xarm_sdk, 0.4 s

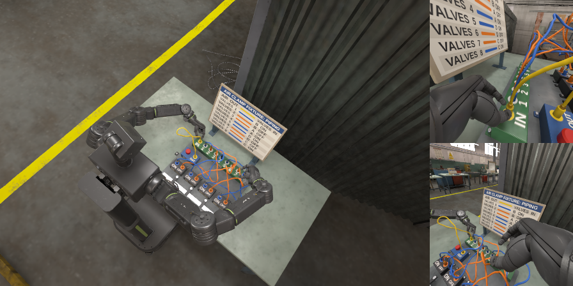R 372 -422 436, -15 55 -82, 97 26 0, 14, tips 13 21 105, 13 58 105, 6 36 62, -8 33 56, -18 33 50. L 530 -61 76, -55 -49 -68, -64 77 -4, 5, tips 13 -26 104, 13 -50 105, 6 -38 53, -8 -36 47, -18 -35 43. Base. Camera -108 -485 1652, 38 19 -90, 62 -78 10
right.set_servo_cartesian([371.7, -421.6, 435.5, 180.0, -35.0, 105.1])
right.set_gripper_position(146)
right.move_thumb(12.7, 20.6, 104.5)
right.move_index(12.8, 58.1, 105.4)
right.move_middle(5.6, 36.1, 62.4)
right.move_ring(-8.3, 33.4, 55.8)
right.move_little(-17.8, 32.9, 49.7)
left.set_servo_cartesian([530.1, -61.4, 76.3, -176.6, -47.4, -143.1])
left.set_gripper_position(55)
left.move_thumb(13.4, -26.2, 103.9)
left.move_index(13.4, -50.3, 105.2)
left.move_middle(5.7, -37.6, 52.7)
left.move_ring(-8.4, -36.3, 47.1)
left.move_little(-18.2, -34.9, 42.8)
base.move(0.0, 0.0, 0.0)

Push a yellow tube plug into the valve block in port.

right.set_servo_cartesian([371.7, -421.6, 435.4, 180.0, -34.9, 105.0])
right.set_gripper_position(149)
right.move_thumb(12.2, 20.0, 104.0)
right.move_index(12.6, 57.3, 105.5)
right.move_middle(5.6, 36.2, 62.2)
right.move_ring(-8.4, 33.5, 55.8)
right.move_little(-18.1, 33.3, 49.3)
left.set_servo_cartesian([534.4, 28.4, 123.1, -177.3, -46.6, -139.8])
left.set_gripper_position(203)
left.move_thumb(12.3, -15.0, 104.0)
left.move_index(12.2, -63.3, 105.3)
left.move_middle(5.7, -36.5, 58.0)
left.move_ring(-8.4, -34.9, 51.4)
left.move_little(-17.8, -33.4, 46.4)
base.move(0.1, 0.0, 0.0)
